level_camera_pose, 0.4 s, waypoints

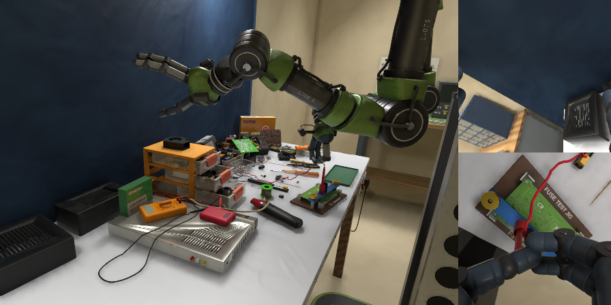R 318 328 950, -1 100 6, -16 -6 99, 0, tips 0 -3 128, 12 2 130, -12 3 130. L -169 67 669, -98 9 15, 15 83 53, 126, tips 0 75 145, 12 -74 147, -12 -74 147. Base. Camera 475, 1 30 95, 100 -3 0
R580582487499600506484494599000t500500500i500500500m500500500 L458517417402509515515583553126t500500500i500500500m500500500 B500500500

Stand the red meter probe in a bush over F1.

R579584488t500511492i500490494m500491494
